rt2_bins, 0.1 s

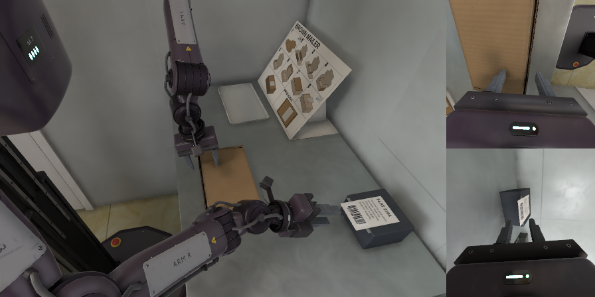R 649 -196 900, 94 1 -34, 34 0 94, 36. L 381 47 881, 14 -1 -99, -99 3 -14, 64. Base. Camera 353 -466 1456, 12 70 -71, 98 -19 -2

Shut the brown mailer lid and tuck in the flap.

0 128 128 128 128 128 128 171 128 128 126 128 128 128 95 128 128 128
